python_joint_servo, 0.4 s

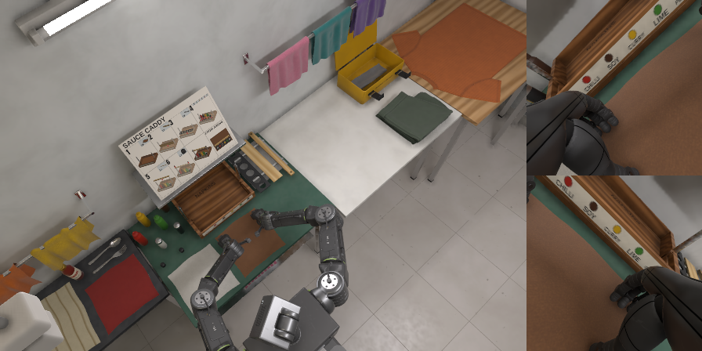R joints 69 46 -102 84 37 -40 69, 592 -247 32, 0 0 -100, 100 0 0, 53, tips 12 7 104, 18 72 105, 3 72 105, -11 72 102, -23 74 91. L joints 71 -2 -108 57 41 -55 85, 596 -71 33, 0 0 -100, -100 0 0, 53, tips 13 -6 104, 17 -72 105, 3 -72 105, -11 -73 102, -24 -74 92. Torso joints 782. Base. Camera -93 54 1821, 42 -24 -87, -64 -76 -10
right.servo_j([1.206, 0.803, -1.780, 1.471, 0.647, -0.704, 1.205])
right.gripper.move(0.053)
right.move_thumb(0.012, 0.007, 0.104)
right.move_index(0.018, 0.072, 0.105)
right.move_middle(0.003, 0.072, 0.105)
right.move_ring(-0.011, 0.072, 0.102)
right.move_little(-0.023, 0.074, 0.091)
left.servo_j([1.242, -0.042, -1.886, 1.001, 0.720, -0.966, 1.489])
left.gripper.move(0.053)
left.move_thumb(0.013, -0.006, 0.104)
left.move_index(0.017, -0.072, 0.105)
left.move_middle(0.003, -0.072, 0.105)
left.move_ring(-0.011, -0.073, 0.102)
left.move_little(-0.024, -0.074, 0.092)
torso.move(0.782)
base.move(0.000, 0.000, 0.000)

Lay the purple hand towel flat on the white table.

right.servo_j([1.203, 0.799, -1.780, 1.462, 0.644, -0.699, 1.206])
right.gripper.move(0.050)
right.move_thumb(0.013, 0.010, 0.104)
right.move_index(0.018, 0.070, 0.105)
right.move_middle(0.003, 0.070, 0.105)
right.move_ring(-0.011, 0.070, 0.102)
right.move_little(-0.023, 0.072, 0.091)
left.servo_j([1.231, -0.046, -1.878, 0.987, 0.710, -0.962, 1.482])
left.gripper.move(0.051)
left.move_thumb(0.013, -0.009, 0.104)
left.move_index(0.017, -0.070, 0.105)
left.move_middle(0.003, -0.069, 0.105)
left.move_ring(-0.011, -0.070, 0.102)
left.move_little(-0.023, -0.072, 0.092)
